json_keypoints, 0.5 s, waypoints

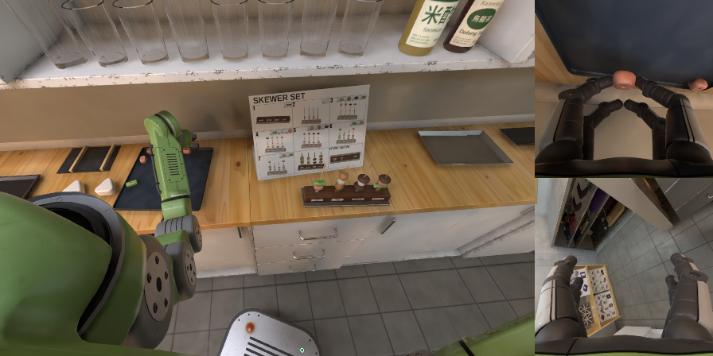R 215 -614 101, -44 -61 -66, -1 74 -68, 126, tips 18 -74 147, 18 74 147, -18 74 147, -18 -74 147. L 592 540 59, 50 29 -82, -50 86 0, 27, tips 19 21 146, 18 -22 146, -18 -9 142, -18 8 142. Base. Head 19 52. Camera 104 26 666, 58 20 -79, 33 -94 0
{"right": {"points": [267.9, -541.3, 180.3, 215.6, -668.3, 150.7, 214.0, -560.6, 52.0], "thumb": [18.4, -73.9, 146.7], "index": [18.4, 73.8, 146.7], "middle": [-18.4, 73.8, 146.7], "ring": [-18.4, -73.7, 146.7]}, "left": {"points": [531.8, 505.3, 156.6, 579.8, 560.6, 58.7, 603.5, 519.9, 58.6], "thumb": [18.6, 21.1, 146.4], "index": [18.4, -22.0, 146.4], "middle": [-18.4, -8.7, 142.3], "ring": [-18.4, 8.3, 142.4]}, "base": [0.0, 0.0, 0.000], "head": [0.340, 0.912]}

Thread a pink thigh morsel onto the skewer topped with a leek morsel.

{"right": {"points": [267.6, -542.2, 179.7, 215.3, -669.2, 150.2, 213.7, -561.5, 51.4], "thumb": [18.4, -73.8, 146.7], "index": [18.4, 73.6, 146.7], "middle": [-18.4, 73.6, 146.7], "ring": [-18.4, -73.6, 146.7]}, "left": {"points": [517.8, 378.6, 185.8, 572.5, 426.3, 88.8, 588.2, 397.8, 89.1], "thumb": [18.6, 11.1, 143.3], "index": [18.4, -7.0, 141.4], "middle": [-18.4, -8.1, 142.0], "ring": [-18.4, 7.7, 142.0]}, "head": [0.342, 0.912]}
